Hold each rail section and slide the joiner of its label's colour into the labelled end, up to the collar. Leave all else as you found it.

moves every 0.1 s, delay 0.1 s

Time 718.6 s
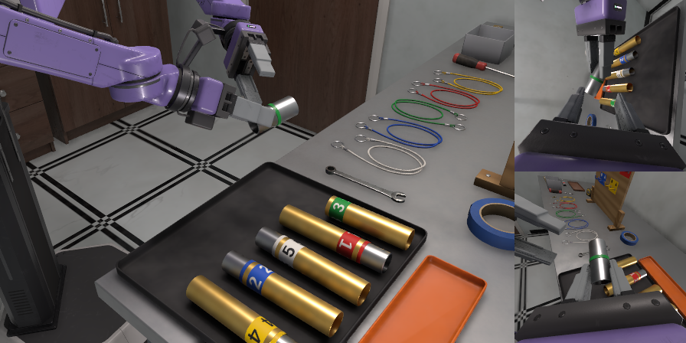C534 R507591423583547530549464421035e401522367 L505588443528530409466592520056e444542558

R498499504491477496500
R498500504492477496500
R498500503492477495500
R497500503492477495500
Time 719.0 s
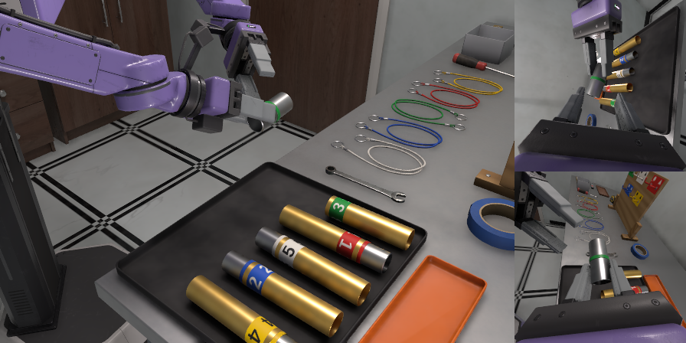C534 R506591425575547547566454441035e399524366 L505588443528530409466592520056e444542558

R497500502492479496500
R497500502494483497500
R498499502496488498500
hold
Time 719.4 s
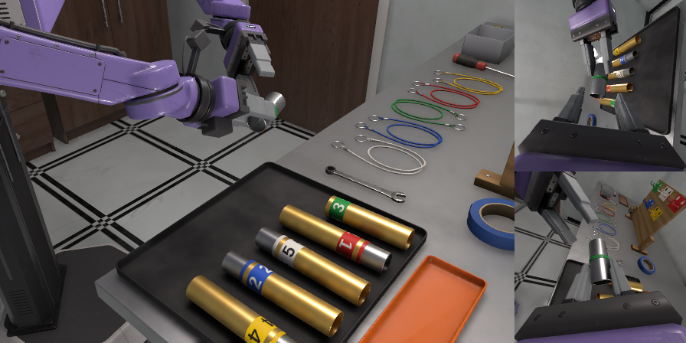C534 R505591425565548559575446461035e398529366 L505588443528530409466592520056e444542558

R500499501499497499500
hold
hold
hold
L501501498
